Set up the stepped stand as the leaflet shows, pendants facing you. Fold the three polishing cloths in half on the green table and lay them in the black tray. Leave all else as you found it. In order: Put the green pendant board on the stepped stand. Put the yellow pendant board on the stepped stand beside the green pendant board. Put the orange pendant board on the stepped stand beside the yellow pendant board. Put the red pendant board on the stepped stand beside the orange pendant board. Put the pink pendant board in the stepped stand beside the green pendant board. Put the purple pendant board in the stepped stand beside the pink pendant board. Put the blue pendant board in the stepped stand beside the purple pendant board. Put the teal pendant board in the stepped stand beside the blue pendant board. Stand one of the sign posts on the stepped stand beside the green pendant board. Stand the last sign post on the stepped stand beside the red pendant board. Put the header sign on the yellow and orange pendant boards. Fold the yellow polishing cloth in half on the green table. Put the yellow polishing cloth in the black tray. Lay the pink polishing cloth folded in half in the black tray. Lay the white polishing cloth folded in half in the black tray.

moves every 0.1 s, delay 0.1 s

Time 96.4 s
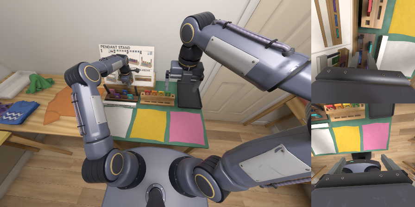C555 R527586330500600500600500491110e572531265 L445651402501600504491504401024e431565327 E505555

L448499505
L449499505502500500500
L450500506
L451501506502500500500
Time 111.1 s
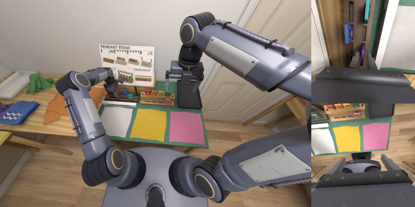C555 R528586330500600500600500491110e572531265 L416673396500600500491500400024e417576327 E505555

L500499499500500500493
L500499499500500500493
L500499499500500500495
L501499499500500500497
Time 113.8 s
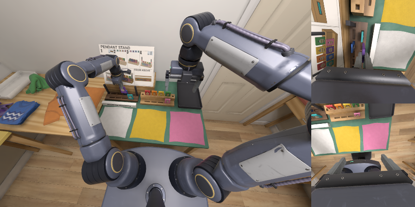C555 R527586330500600500600500491110e572531265 L438648392500600500491500400007e426560320 E505555

L554500489
L555500490500500500500
L554500491
L553499492
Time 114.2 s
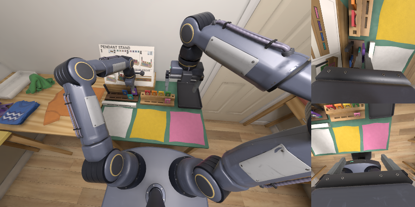C555 R527586330500600500600500491110e572531265 L460648388500600500491500400007e435557321 E505555

L554500492
L555500493
L554500494
L554500495
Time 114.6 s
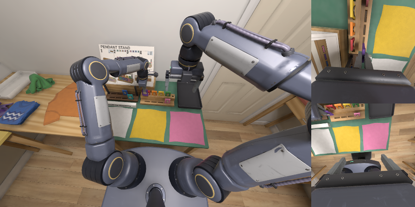C555 R527586330500600500600500491110e572531265 L482649385500600500491500400007e446557323 E505555

L551500495
L547501495
L536508496
L526516497
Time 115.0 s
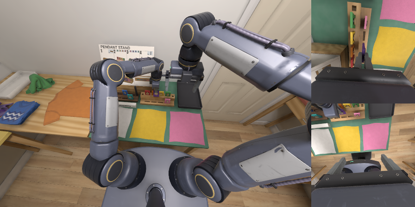C555 R527586330500600500600500491110e572531265 L503649383500600500491500400007e458561326 E505555

L515523498
L506526499
L501527499
L499525499
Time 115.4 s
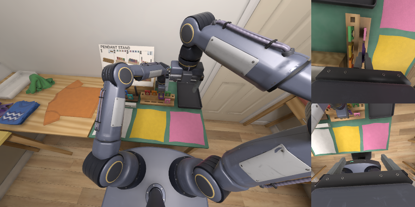C555 R527586330500600500600500491110e572531265 L511658382500600500491500400007e464566329 E505555

L499520499
L499513499
L499506499
hold
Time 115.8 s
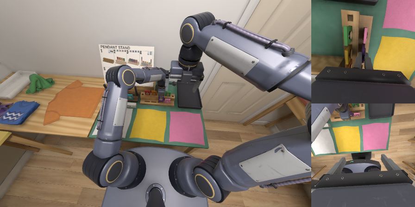C555 R527586330500600500600500491110e572531265 L511667382500600500491500400007e466570331 E505555

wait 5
L499499499
hold
hold
hold
L499500499
L498501499
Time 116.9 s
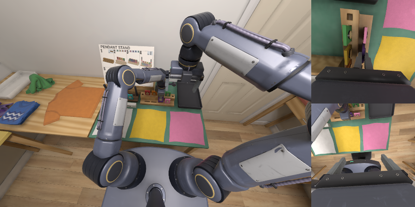C555 R527586330500600500600500491110e572531265 L511667382500600500491500400007e465570331 E505555

L498503499
L499505499
L500505499
L500505499
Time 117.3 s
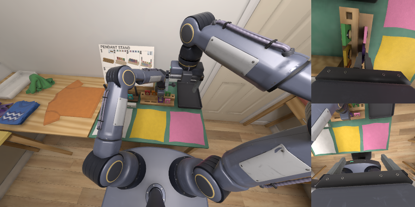C555 R527586330500600500600500491110e572531265 L510669382500600500491500400007e465570331 E505555

L500505499
L499505499
L499504499
L500504499
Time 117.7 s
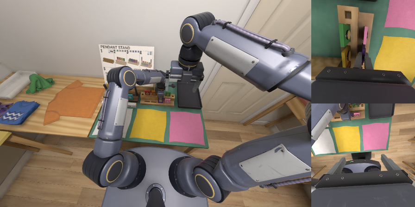C555 R527586330500600500600500491110e572531265 L510671382500600500491500400007e466572332 E505555

L500503499
hold
hold
L500501499500500500511
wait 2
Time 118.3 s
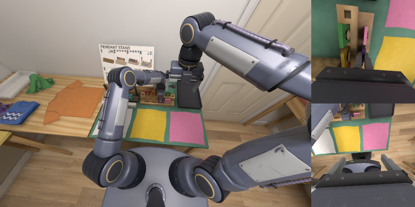C555 R527586330500600500600500491110e572531265 L510672382500600500491500400007e466572332 E505555

hold
hold
hold
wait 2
L499494499
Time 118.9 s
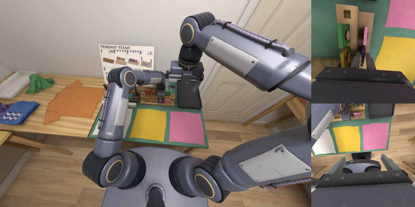C555 R527586330500600500600500491110e572531265 L510673382500600500491500400018e466573332 E505555

L499488499
L500480499
L498475499
L489471501
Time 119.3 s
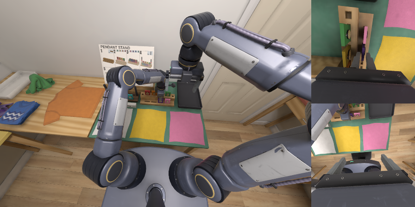C555 R527586330500600500600500491110e572531265 L510669382500600500491500400018e465570331 E505555

L477473502500500500503
L462482504
L452492504
L447498505
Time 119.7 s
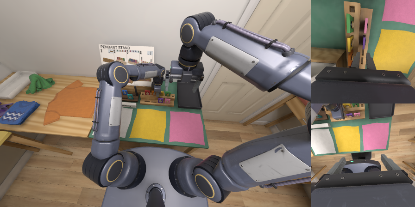C555 R527586330500600500600500491110e572531265 L502658384500600500491500400018e458564328 E505555

L447498506
L447498506
L448498505500500500503
L447499505
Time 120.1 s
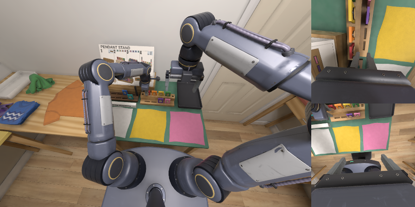C555 R527586330500600500600500491110e572531265 L480658386500600500491500400021e445561326 E505555

L447499505
L447498506
L448498507500500501503
L450499511501500501500
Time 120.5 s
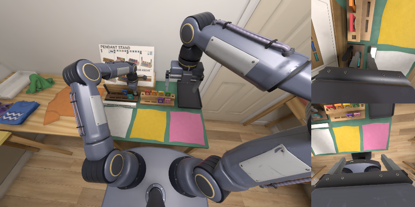C555 R527586330500600500600500491110e572531265 L458658389500600500491500400024e434561324 E505555

L452500517503500500500
L460501524505500500500
L469503529506500500500
L478509526505500500500
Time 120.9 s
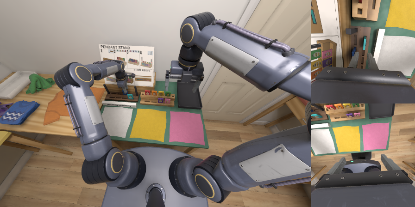C555 R528586330500600500600500491110e572531265 L439658396500600503491504400027e426565324 E505555

L486515518504500500500
L493520509
L498521502
L500519500
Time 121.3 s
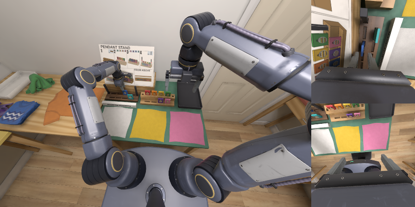C555 R528586330500600500600500491110e572531265 L432664405501600509491509401027e424572328 E505555

L501515499
L501511499
L501509498
L500506499
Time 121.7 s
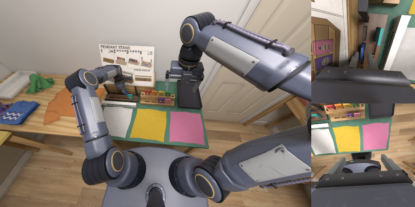C555 R527586330500600500600500491110e572531265 L432671405500600509491509401027e424575330 E505555

hold
hold
L501498499500500500493
hold
hold
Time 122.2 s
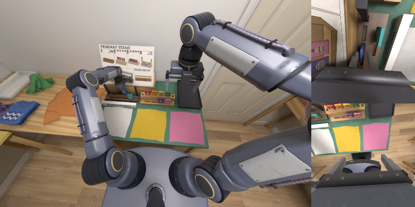C555 R527586330500600500600500491110e572531265 L432672405500600509491509401027e424576331 E505555

L500499499500500500493
hold
L500499499500500500494
hold
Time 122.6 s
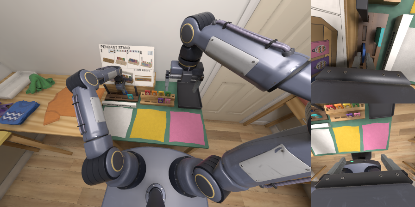C555 R527586330500600500600500491110e572531265 L432672405500600509491509401015e424577331 E505555

L501499499500500500497
hold
hold
hold
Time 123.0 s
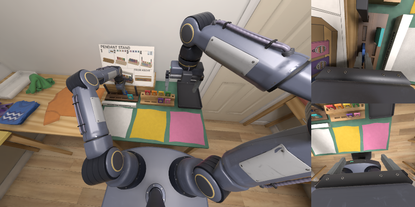C555 R527586330500600500600500491110e572531265 L432672405501600509491509401007e424577331 E505555

hold
L500494499
L500488499
L500483499
L501480498
L501474498
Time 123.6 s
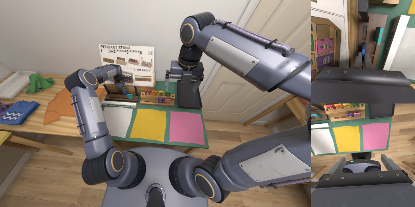C555 R527586330500600500600500491110e572531265 L431669405501600509491509401007e424575330 E505555

L500468497
L501460495
L505457490
L515467477497500500500
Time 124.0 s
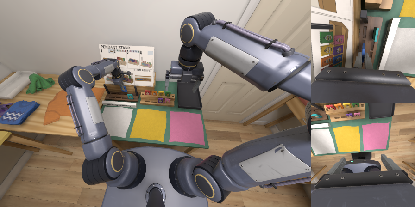C555 R528586330500600500600500491110e572531265 L432656404501600509491509401007e424568326 E505555

L526484465494500500500
L538494465494500500500
L546498472495500500500
L551500482
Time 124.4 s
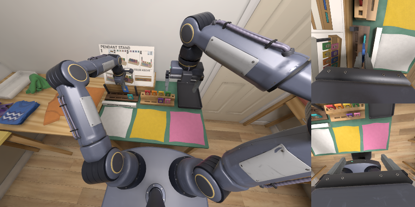C555 R528586330500600500600500491110e572531265 L441647393501600503491503400007e427558320 E505555

L552501489
L553501493
L553501493
L553501493
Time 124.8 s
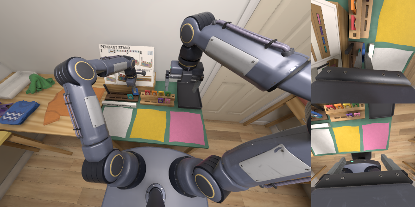C555 R527586330500600500600500491110e572531265 L463648387500600501491501400007e436556320 E505555

L553501493
L551501494
L545502495500500500500
L536509495
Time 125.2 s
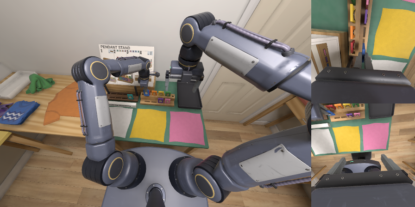C555 R527586330500600500600500491110e572531265 L484648385500600501491501400007e447557323 E505555

L526517496
L513523498
L505525499
L501526499
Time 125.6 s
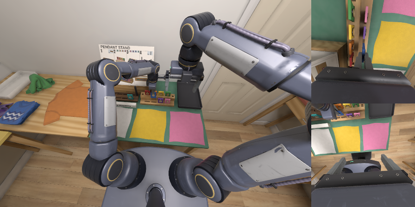C555 R527586330500600500600500491110e572531265 L496655384500600500491500400007e454561327 E505555

L500525499
L499520499
L499514499
hold
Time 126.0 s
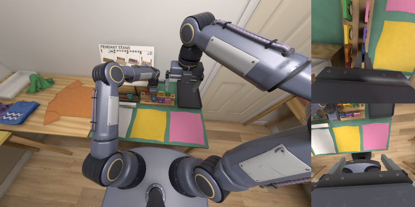C555 R527586330500600500600500491110e572531265 L496665383500600500491500400007e455566330 E505555

L500501499
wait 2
L500500499
L500502499
L499503499
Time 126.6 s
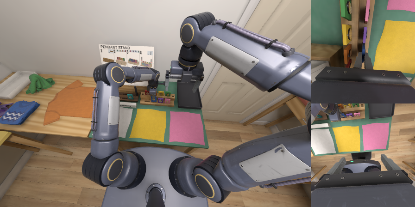C555 R527586330500600500600500491110e572531265 L496667384500600501491501400007e456566330 E505555

L499504499
L500505499
L500505499
L500504500
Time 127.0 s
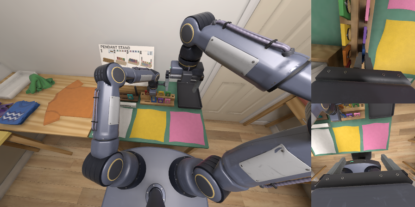C555 R527586330500600500600500491110e572531265 L496669383500600500491500400007e456568331 E505555

L500504499
L500505499
L500505499
L500504499
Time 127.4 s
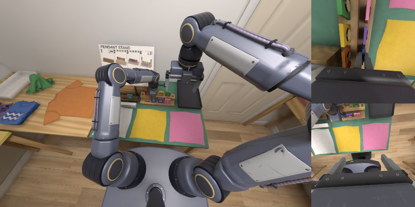C555 R527586330500600500600500491110e572531265 L496671384500600501491501400007e456569331 E505555

hold
hold
L500499499
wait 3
L500499499500500500511
hold
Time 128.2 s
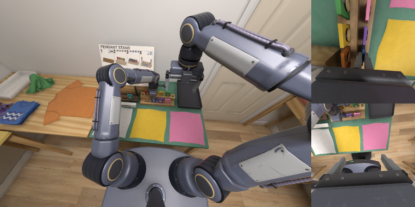C555 R527586330500600500600500491110e572531265 L496672384500600500491500400007e457569332 E505555

hold
hold
hold
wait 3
L499496499
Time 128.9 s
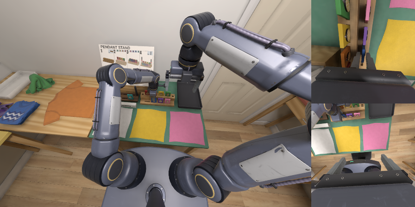C555 R527586330500600500600500491110e572531265 L496672384500600500491500400018e457569332 E505555

L499490499
L499483499
L498477499
L489474501
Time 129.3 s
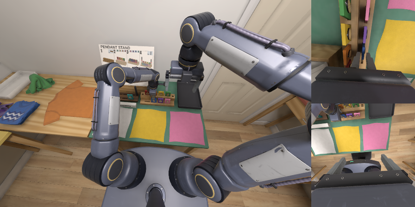C555 R527586330500600500600500491110e572531265 L496668384500600500491500400018e456567331 E505555

L477476503500500500503
L464485506
L455494507
L450499508
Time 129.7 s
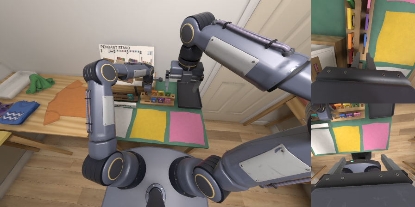C555 R527586330500600500600500491110e572531265 L485659386500600500491500400020e450562328 E505555

L450499509
L449499509
L449499508
L452500508
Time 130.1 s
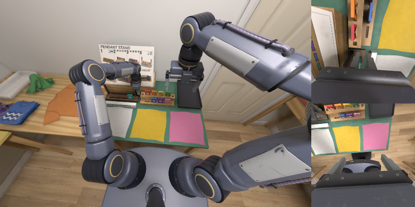C555 R527586330500600500600500491110e572531265 L464659390500600500491500400021e439562326 E505555

L455501507500500500503
L464509506
L474516504
L487521502
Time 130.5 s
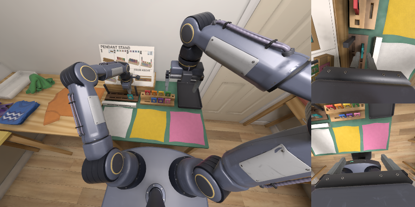C555 R528586330500600500600500491110e572531265 L447662393501600500491500400024e430565326 E505555

L495520500
L500518499
L501514498
L501511499
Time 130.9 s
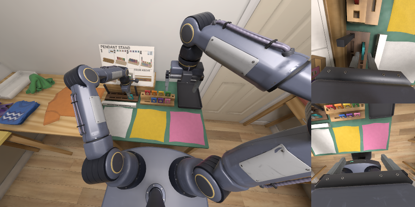C555 R527586330500600500600500491110e572531265 L445670393501600500491500400024e429569328 E505555

L500509499
hold
hold
L501499499
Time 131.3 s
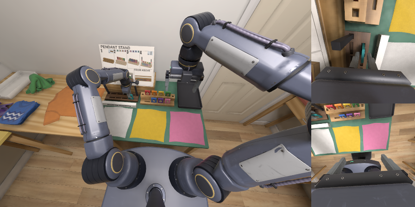C555 R527586330500600500600500491110e572531265 L445673393500600500491500400024e429571329 E505555

L501499499500500500493
hold
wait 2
L500499499500500500493
hold
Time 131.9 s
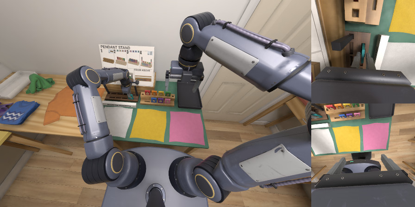C555 R527586330500600500600500491110e572531265 L445673393500600500491500400017e429571329 E505555

L500499499500500500497
hold
L501499499500500500497
hold
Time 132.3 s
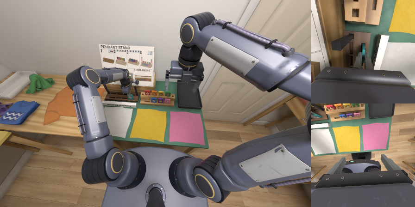C555 R527586330500600500600500491110e572531265 L445673393501600500491500400007e429571329 E505555

hold
hold
L500494499
L500489499
L500483499
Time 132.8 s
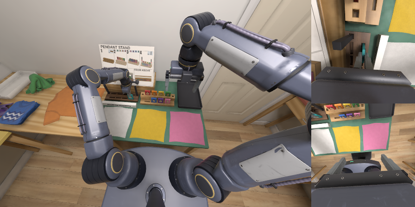C555 R527586330500600500600500491110e572531265 L445672393501600500491500400007e429571329 E505555

L500480499
L500475499
L501470499
L502462499
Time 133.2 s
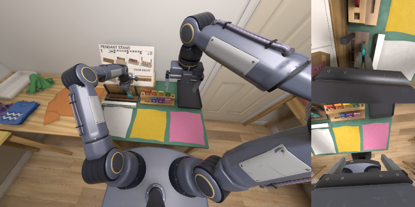C555 R527586330500600500600500491110e572531265 L445663393500600500491500400007e429567327 E505555

L507458497
L522468492
L539482487
L550493484
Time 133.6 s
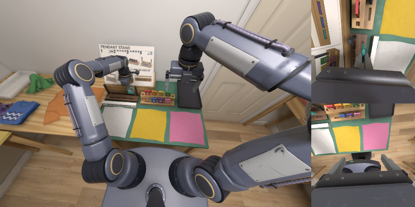C555 R528586330500600500600500491110e572531265 L451649391501600500491500400007e430560322 E505555

L552498485
L550501488
L547503491
L537509494
